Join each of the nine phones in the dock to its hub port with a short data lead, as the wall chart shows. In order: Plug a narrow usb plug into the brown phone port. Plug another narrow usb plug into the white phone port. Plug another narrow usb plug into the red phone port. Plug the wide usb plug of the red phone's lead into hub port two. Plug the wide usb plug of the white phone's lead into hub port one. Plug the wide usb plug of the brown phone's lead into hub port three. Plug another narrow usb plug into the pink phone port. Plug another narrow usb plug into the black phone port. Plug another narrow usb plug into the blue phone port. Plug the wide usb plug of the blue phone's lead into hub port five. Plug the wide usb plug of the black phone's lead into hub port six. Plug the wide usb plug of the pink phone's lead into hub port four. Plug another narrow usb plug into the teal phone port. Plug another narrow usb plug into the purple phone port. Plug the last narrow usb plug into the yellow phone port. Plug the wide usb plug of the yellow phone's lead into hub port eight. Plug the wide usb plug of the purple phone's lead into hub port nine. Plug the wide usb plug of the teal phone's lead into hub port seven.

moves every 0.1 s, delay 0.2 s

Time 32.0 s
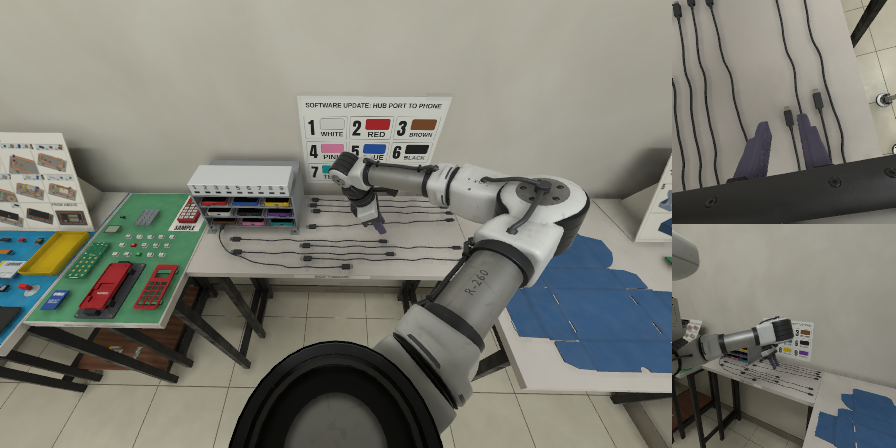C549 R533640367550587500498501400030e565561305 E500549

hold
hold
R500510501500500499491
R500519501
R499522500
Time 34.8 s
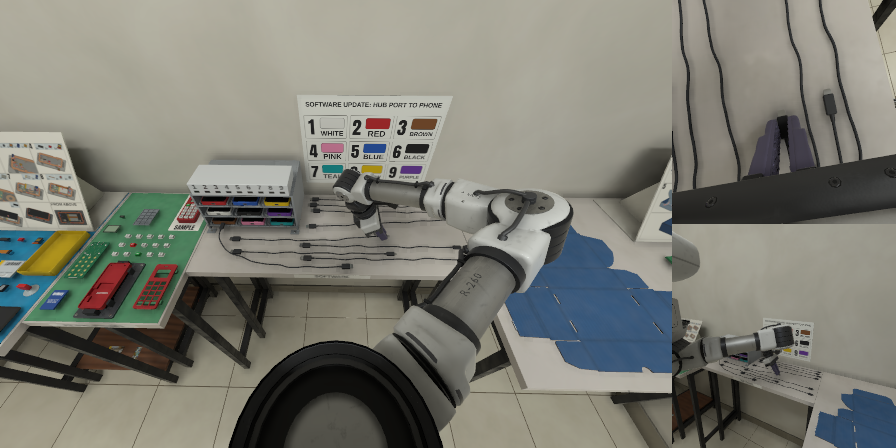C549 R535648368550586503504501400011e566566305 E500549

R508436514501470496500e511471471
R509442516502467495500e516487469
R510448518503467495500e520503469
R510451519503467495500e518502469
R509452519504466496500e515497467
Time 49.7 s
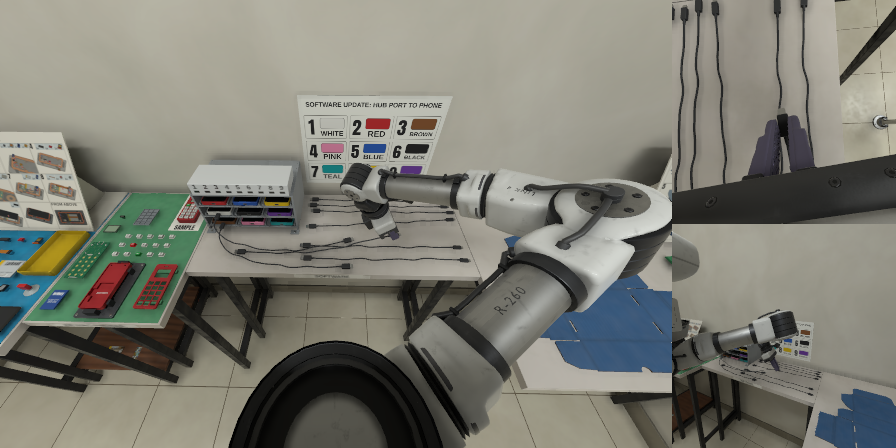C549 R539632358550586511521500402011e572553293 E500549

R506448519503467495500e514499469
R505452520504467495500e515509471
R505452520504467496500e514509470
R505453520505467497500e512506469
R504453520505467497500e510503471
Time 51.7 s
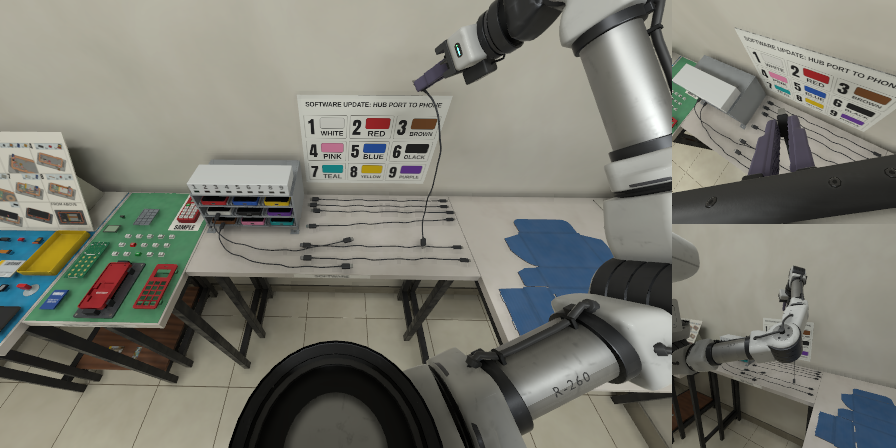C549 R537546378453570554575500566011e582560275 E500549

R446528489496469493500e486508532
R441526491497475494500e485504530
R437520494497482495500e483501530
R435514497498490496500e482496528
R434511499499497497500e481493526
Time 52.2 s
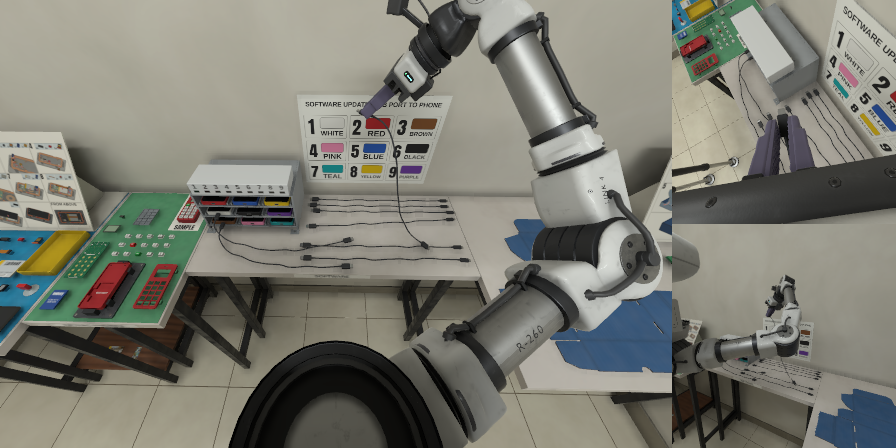C549 R509558373441578520532500595011e576564291 E500549

R434511500499501497500e480491524
R434512500499503498500e479490523
R436519500499506498500e480489520
R440526499499509498500e481491518
R444534498499513498500e481490516
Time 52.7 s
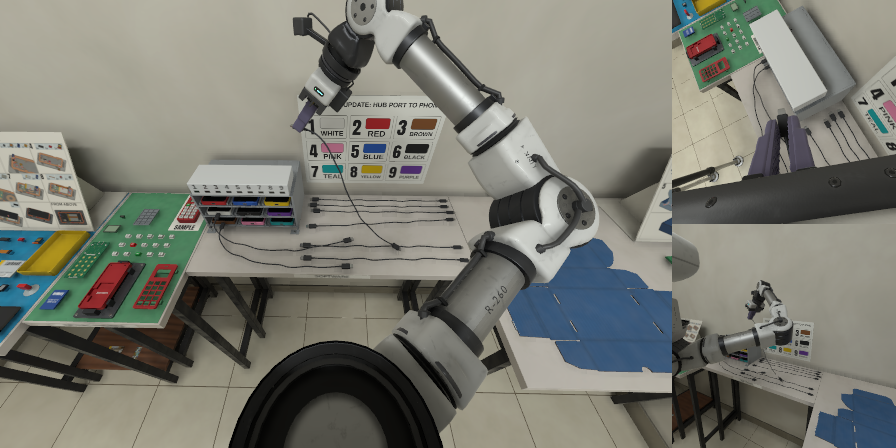C549 R475565372445582516529500596011e566560305 E500549

R446539498499516498500
R448541498499517498500
R449541497499517498500
R449542497499519498500e463483521
R450543497499522498500
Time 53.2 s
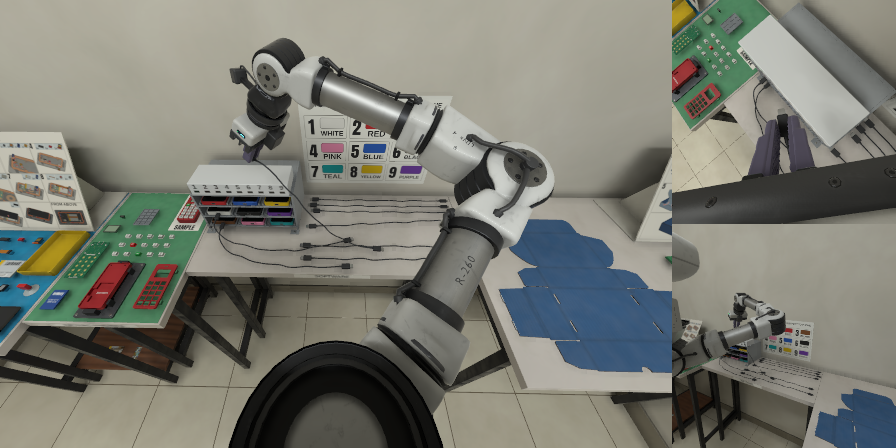C549 R446584371454585528552500585011e554555314 E500549

R451543497498525498500e448492526
R454542497498529499500e442507529
R459539497499532499500e440510526
R466535497500533499500e440508520
R473530499501530500500e446505513
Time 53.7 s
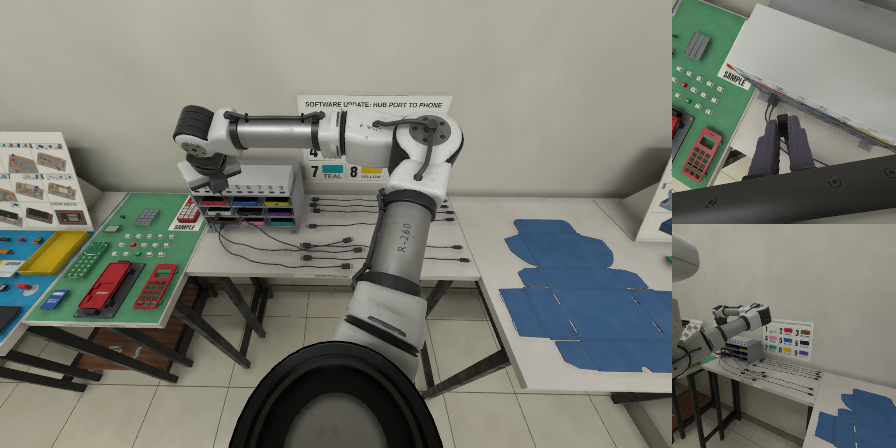C549 R420606369472587541583500556011e530550327 E500549

R480527501501526500500e454507509
R486524504500521500500e463509506
R489523507500517500500
R492520509500514500500
R495516508500510500500
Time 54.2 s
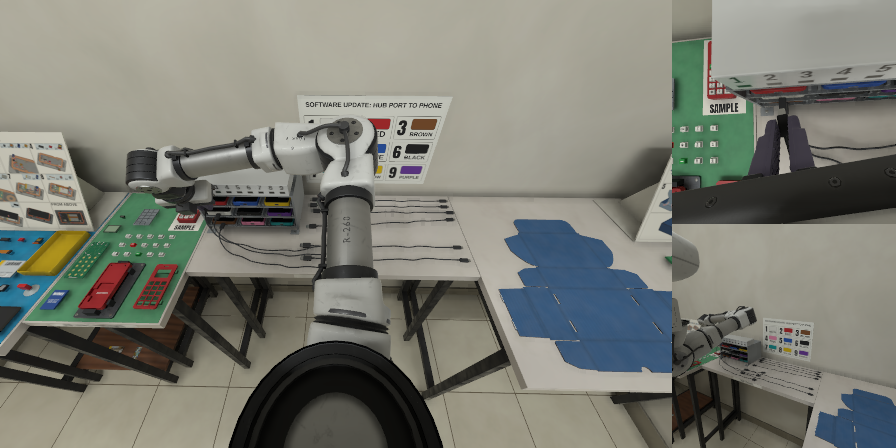C549 R409621369494586550599500512011e503555335 E500549

R498510505500506500500
hold
hold
hold
R500500501
R500500503
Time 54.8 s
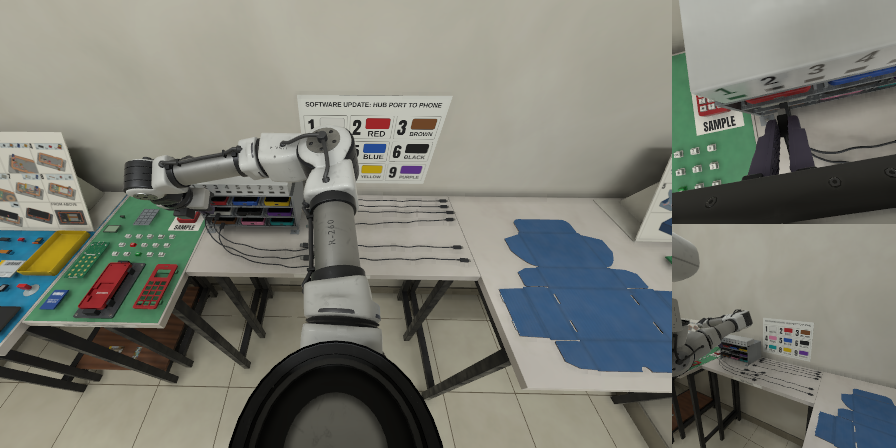C549 R407627372501586550600499499011e496559336 E500549

R500500505
R500501505
R500501505
R500500504
R500500504
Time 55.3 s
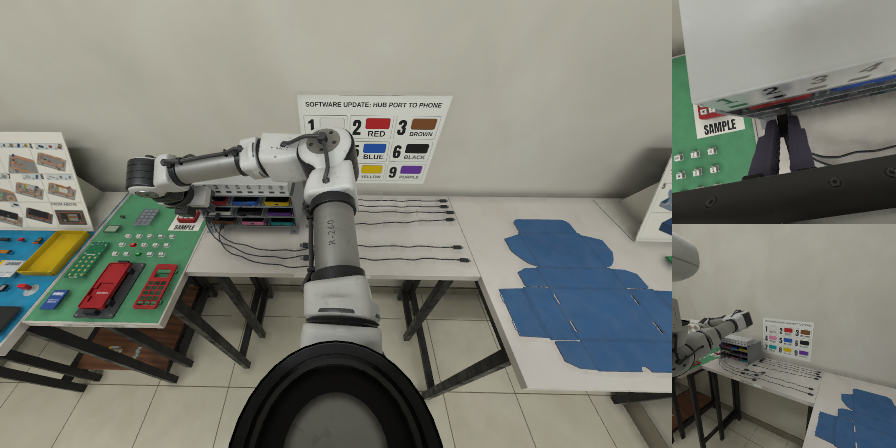C549 R407627374501586550600500499011e496560336 E500549

R500500504
R500500504
R500500505
R500500505
R500500506
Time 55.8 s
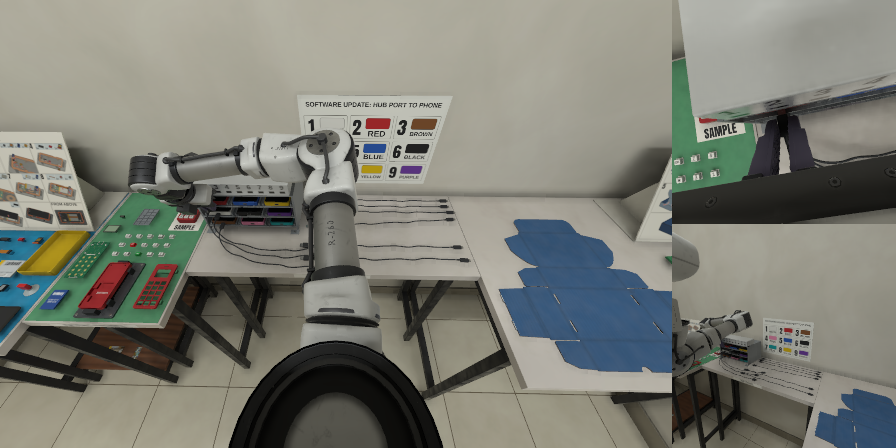C549 R407627376501587550600499499011e496560336 E500549

R500500507
R500500508e501496499
R500500509
R500500509
R500500509
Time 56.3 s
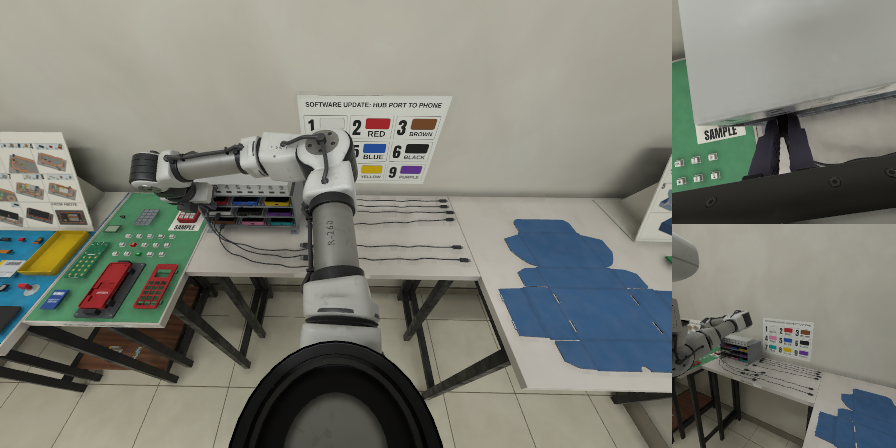C549 R407627377501587549600499499011e495560336 E500549

R500500511
R500500513
R500501501501500500500
R500501501502500501500
hold
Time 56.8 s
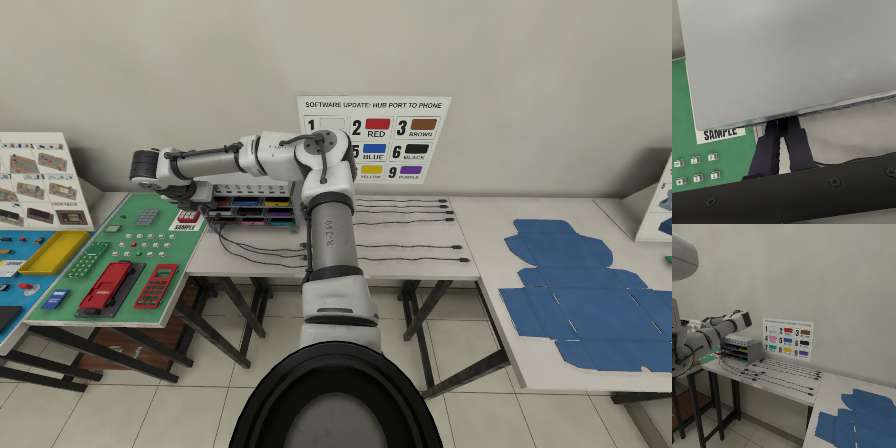C548 R407627378502588548600499499011e494560336 E500549

hold
hold
hold
R500500500
hold
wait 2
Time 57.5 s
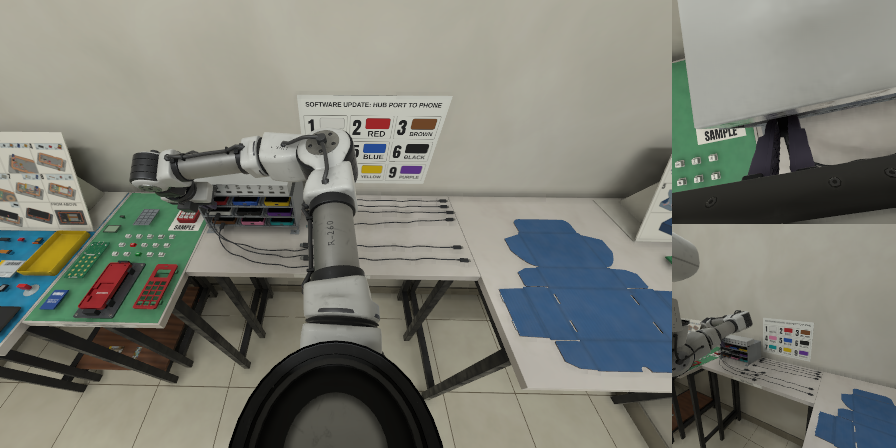C549 R407627377501587549600500499011e495560336 E500549

R500500500500500500510
R500500501500500500509
R500500501501500500500
hold
R500500501501500500500
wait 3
R500498499
R500490493
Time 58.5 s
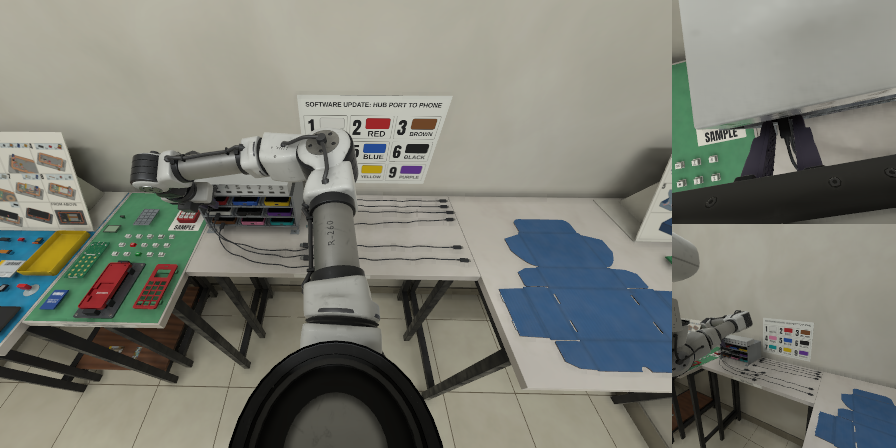C549 R407627378501586550600500499020e495560336 E500549

R500480485
R501473477497500500500
R506472474494503501510e507483496
R527482477493513501500e517485496
R549495482494524501500e529490496
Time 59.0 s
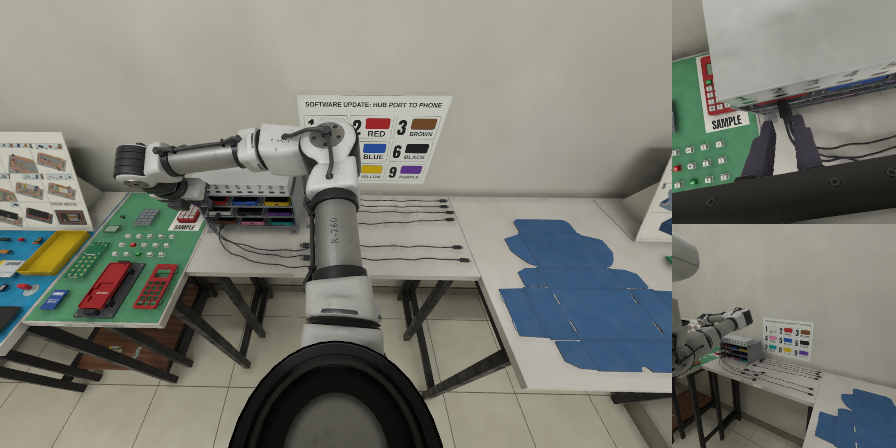C549 R407618370501588548600500499020e497557335 E500549

R563506487496530501500e537496496
R567512491497532501500e541499495
R567514492497533501500e541502494
R567514492497533501500e541504492
R567514492498533501500e543503489
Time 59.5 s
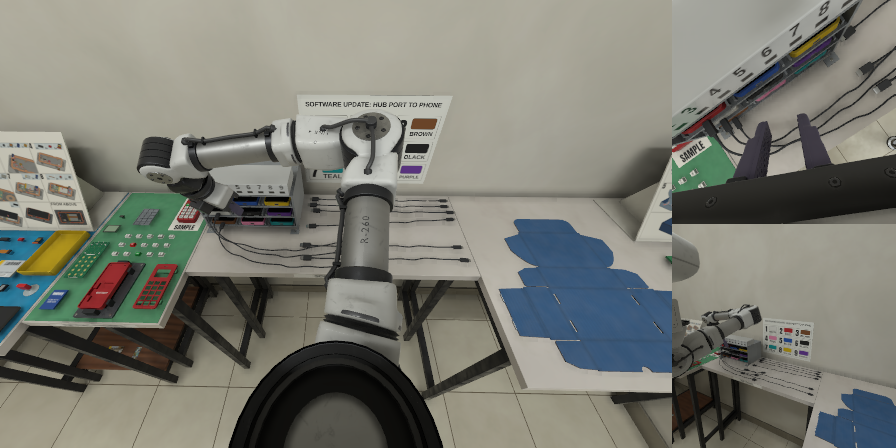C549 R434618363517591537589502455030e512552333 E500549

R567514492498532501500e544503486
R566513492498532501500e545504483
R565513491498532501500e545505480
R562513491499531501500e543506478
R558514492499528501500e540507477
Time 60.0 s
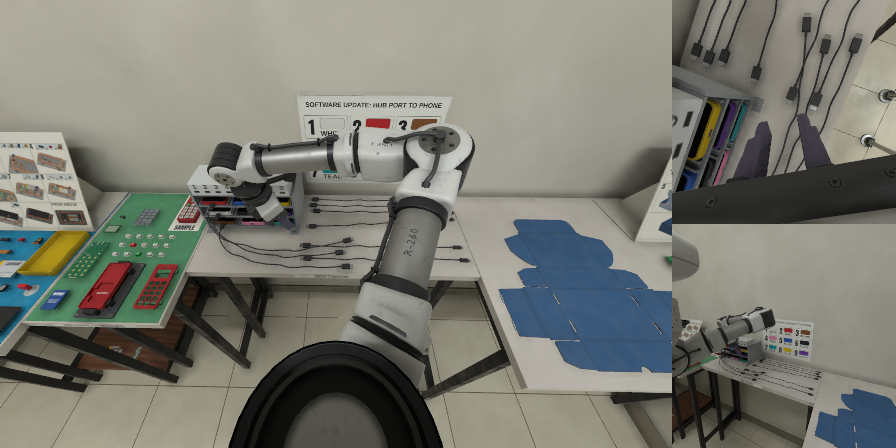C549 R469625359531593520550502413030e535554326 E500549

R549517494499522501500e534508479
R540521496499516501500e526509483
R531524498500510501500
R526525499500506500500
R518522500500503500500
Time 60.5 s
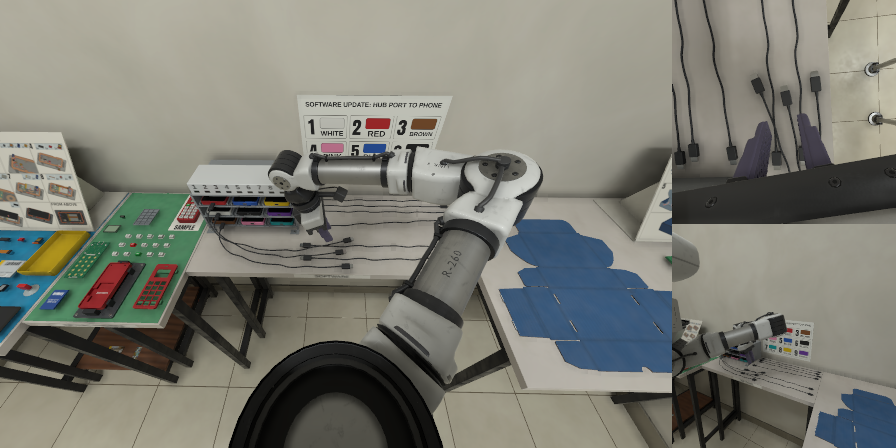C549 R495634355534594505511501401030e554558315 E500549

R512517501
R505509500
R501503500
R500500500
hold
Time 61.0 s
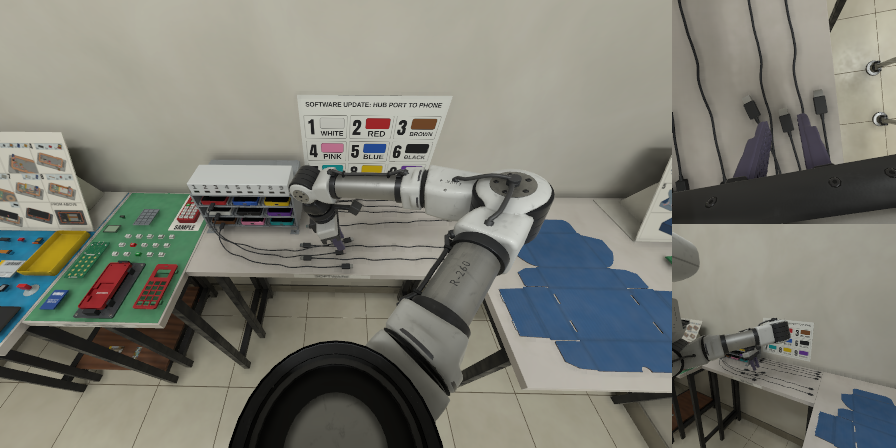C549 R502642355534594504507501400030e560563312 E500549

R500501500500499500491
R498509501499497500500
R497518501499496500500e496507505
R497521501499496499500
R498518501
R499516500500498500500
R500514500
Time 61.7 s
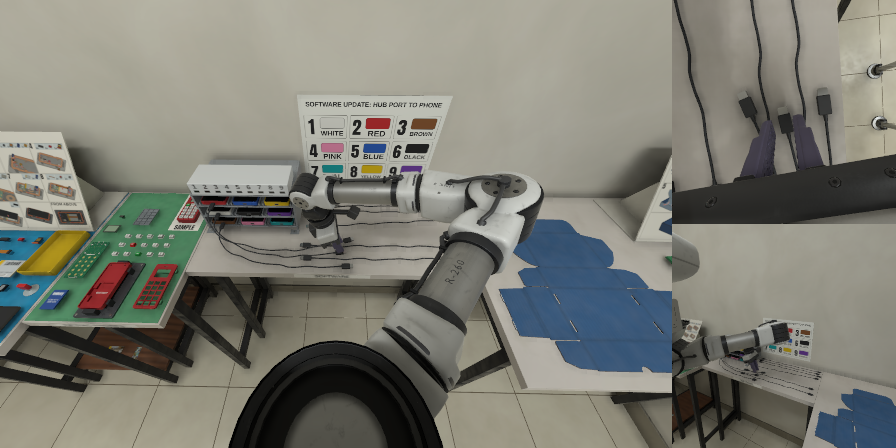C549 R501648356534594504512500401021e558566313 E500549

hold
R500503500500500500479
hold
hold
hold
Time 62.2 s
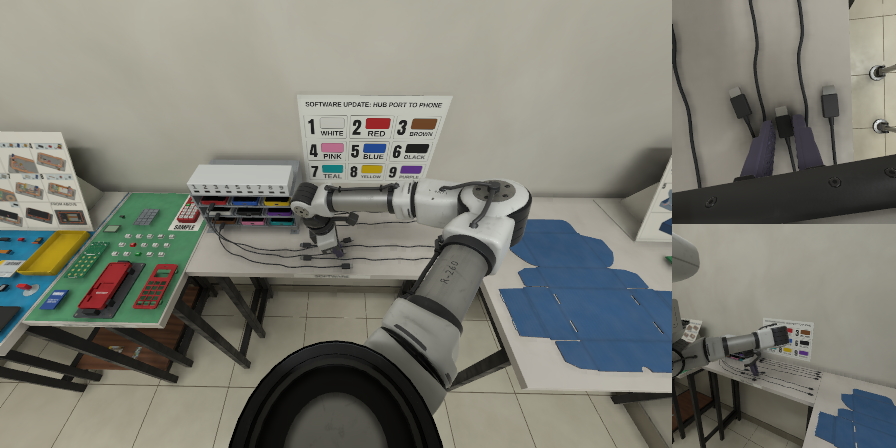C549 R501654356534594505514500401021e558569314 E500549

hold
hold
R497485500
R493468500e498481499
R486453500500497500500e494472500
R477446501500493500500e489471503
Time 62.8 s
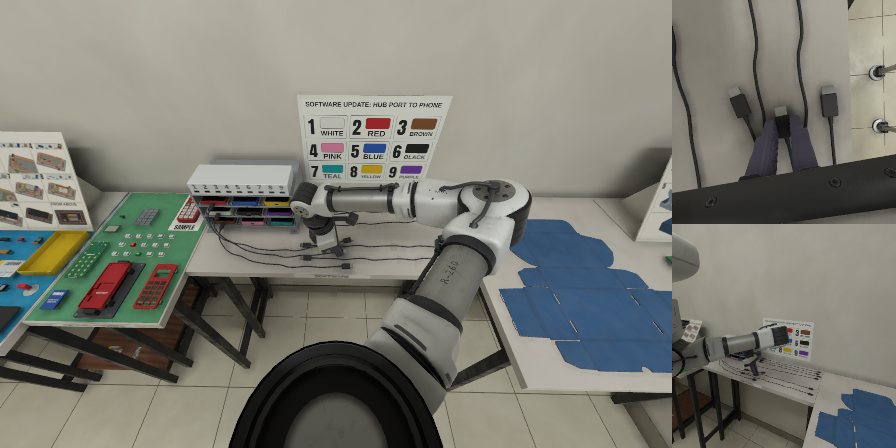C549 R500652355534594505514500401015e558568314 E500549

R465447502500487500500e480474509
R455453502500481500500e473478514
R447461502500476500500e468482517
R443466503500474500500e465485518
R441468503500473500500e462487518
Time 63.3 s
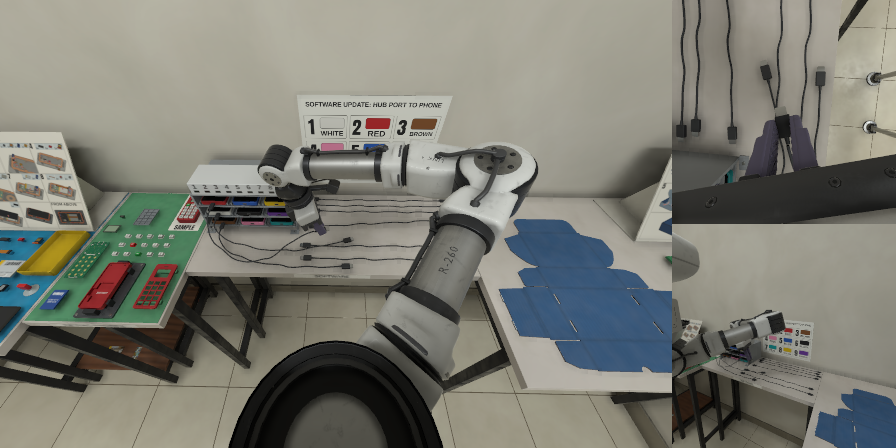C549 R486626356533594511531500405015e550555317 E500549

R440469503500473500500e460489517
R439471504500472500500e459491515
R437474505500471500500e458494514
R436479507500471500500e456496513
R435485509501470501500e456498511
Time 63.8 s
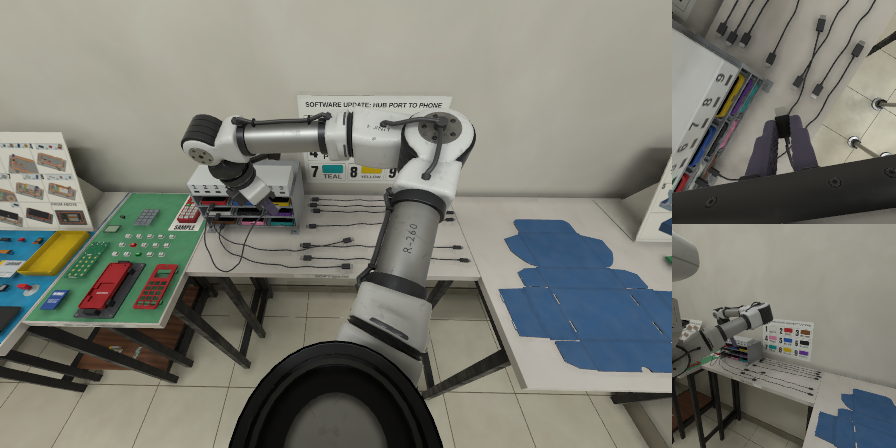C549 R455609358524594525572499431015e530548326 E500549

R436495512501470501500e457504510
R439503514501472500500e459509509
R448508514501476500500
R458511513501481500500
R472517514501487501500
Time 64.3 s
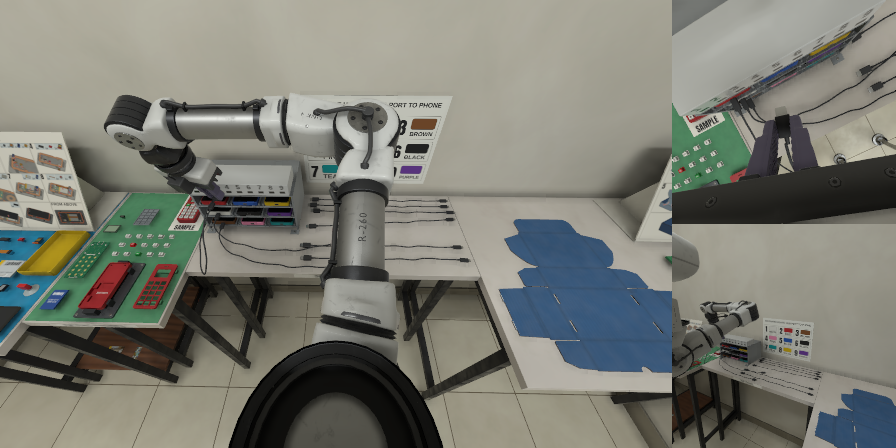C549 R422604363509594533597499477015e507549332 E500549

R484521514501492501500
R493521513500496501500
R498517510e498507502
R500510505500500500500
R501503502
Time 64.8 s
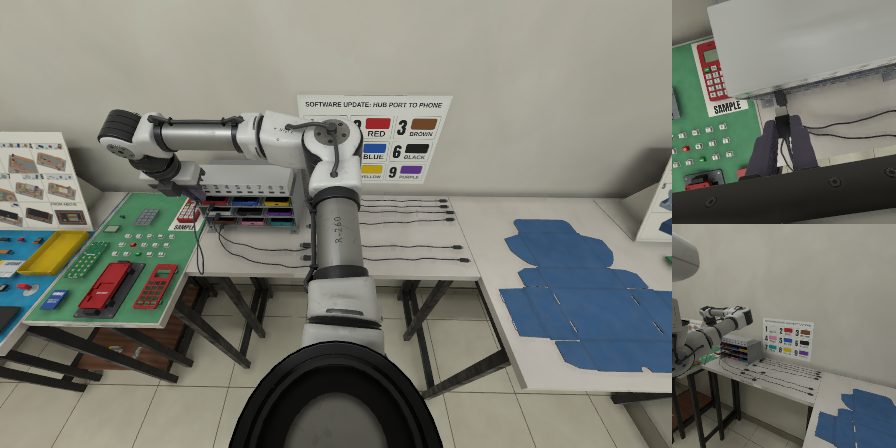C549 R408612369501594535600499499015e497556335 E500549

hold
hold
hold
hold
hold
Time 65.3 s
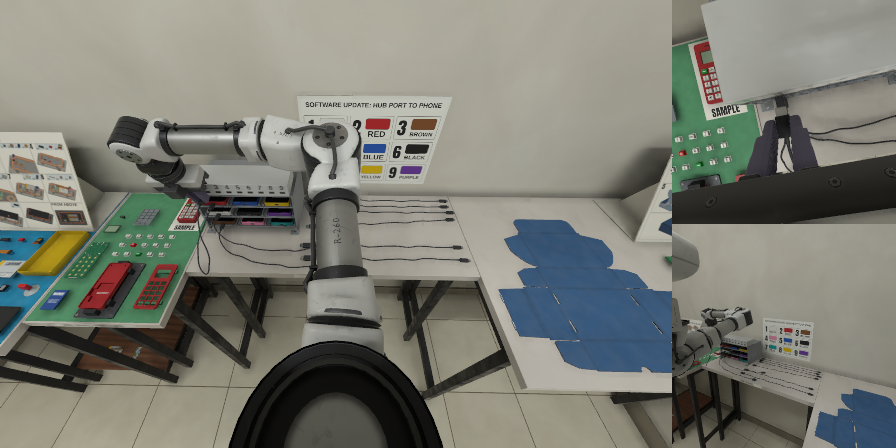C549 R408615371501594535600499499015e497557335 E500549

R500500502
R501500504
R501500505
R501500505
R500500505
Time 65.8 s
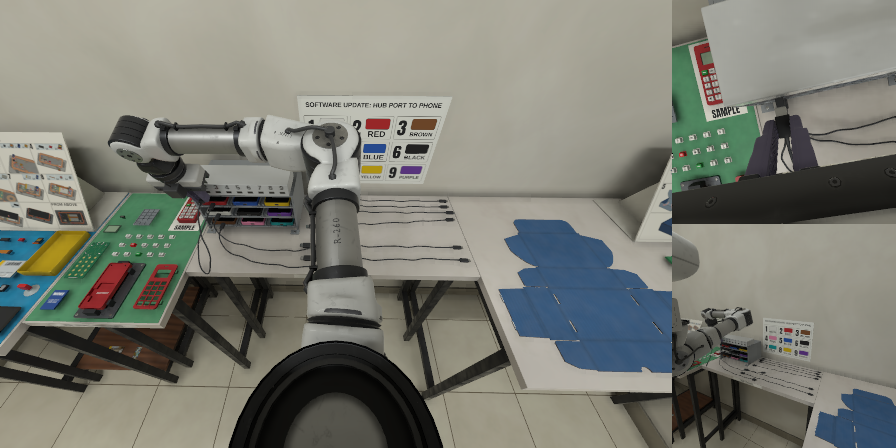C549 R408615372501594535600499499015e497557335 E500549

R500500504
R500500504
R500500504
R500500504
R500499505
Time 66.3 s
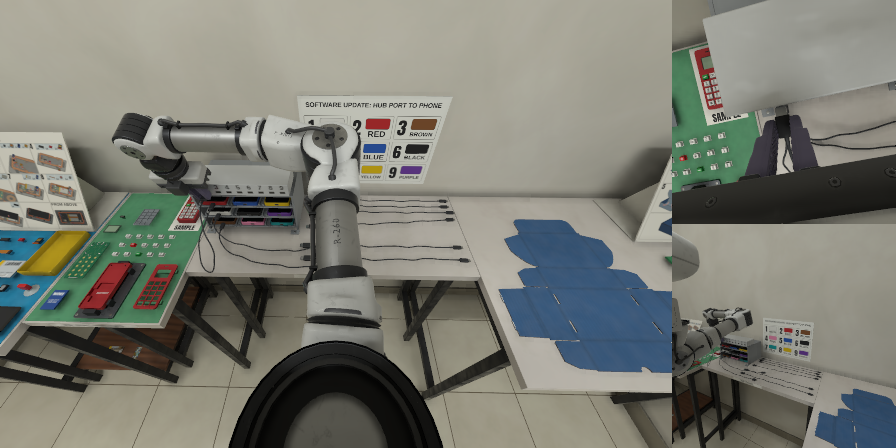C549 R408615374501594535600499499015e497558335 E500549

R500500506
R500500507
R500500508
R501500509
R501500510
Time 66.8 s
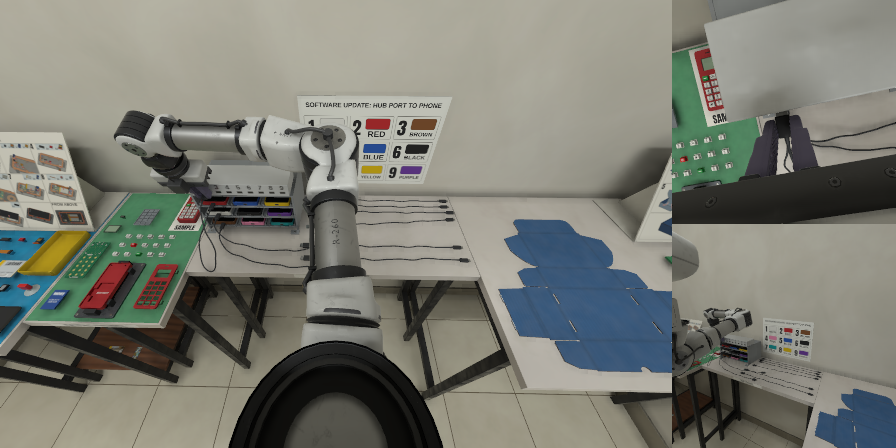C549 R408615375502594534600499499015e496558336 E500549

R501500511
R500500509
R500500511
R501500512
R500501501500500500500
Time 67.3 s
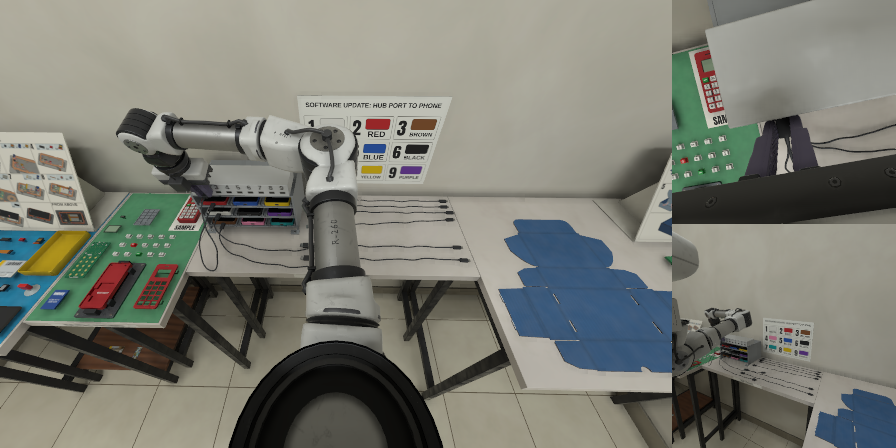C548 R408615377502594533600499499015e495559336 E500549

hold
hold
hold
hold
hold
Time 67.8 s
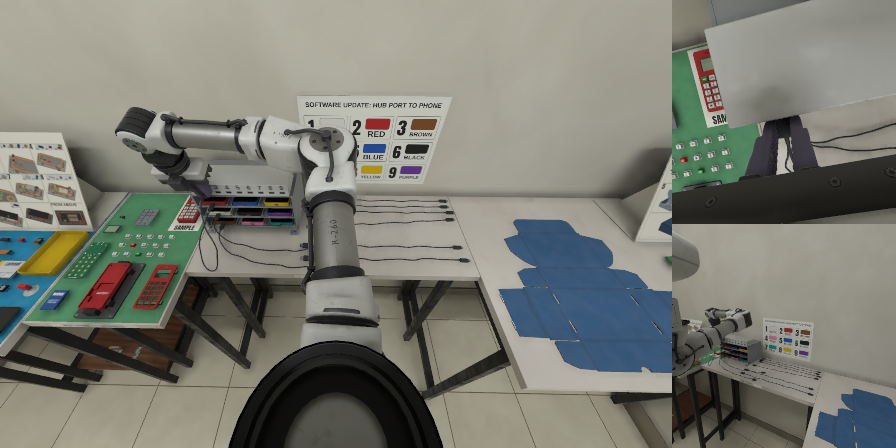C549 R408615376502595532600498499015e495559336 E500549

R500500500
hold
hold
hold
R500501500500500500510
R500501500500500500506
R500501501
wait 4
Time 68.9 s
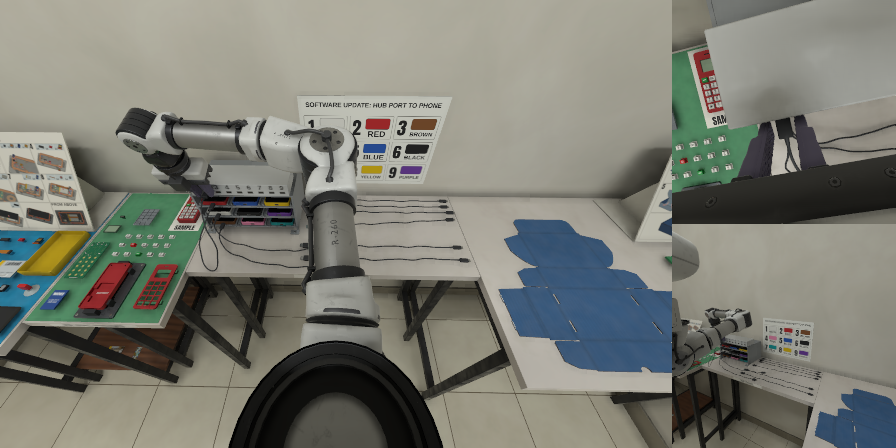C549 R408615377502595533600498499021e495559336 E500549

hold
R500499499
R499490495
R499479489501500500500
R500471481504500501500
R504469476507501501509e511477494
R524476479508504500500e526477493
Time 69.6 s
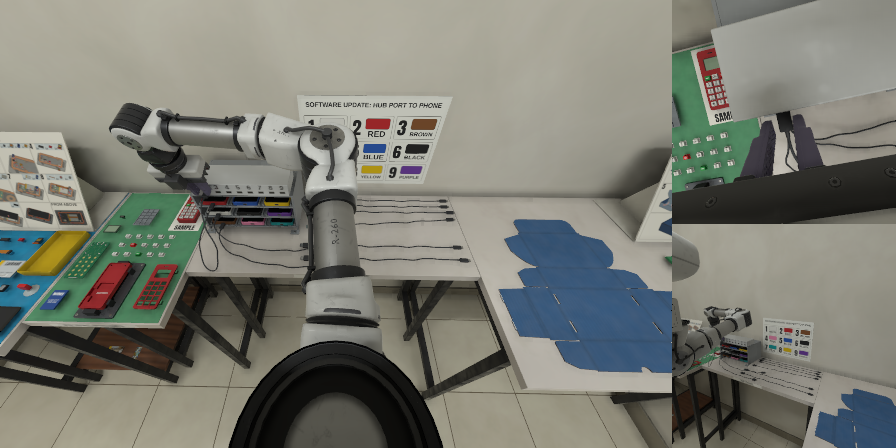C549 R408611374502594533600498499021e496557335 E500549

R547486485506507500500e544483492
R562497493503509500500e555491491
R567502498501510500500e557495488
R567505499501510500500e556498485
R568505499501510500500e556500481
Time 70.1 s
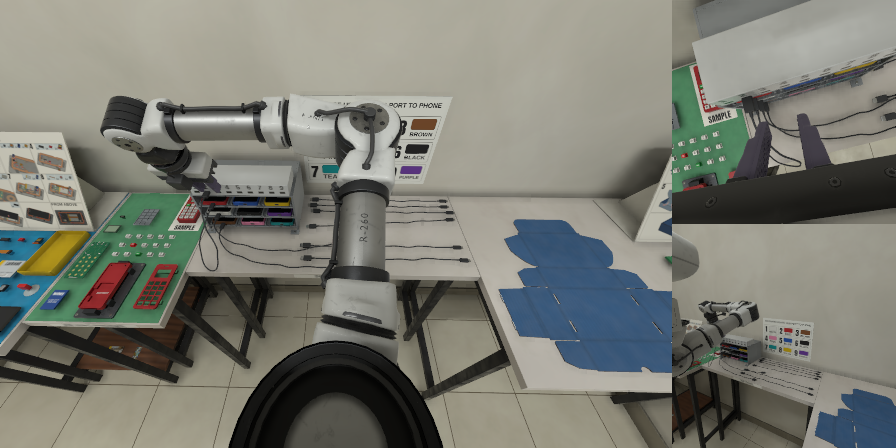C549 R424601365504590543600500491030e512548331 E500549

R568505500500510499500e554501478
R568505500500511499500e552503475
R567507500500512499500e549503472
R567511500499515500500e544504471
R560518501498521500500e533506478
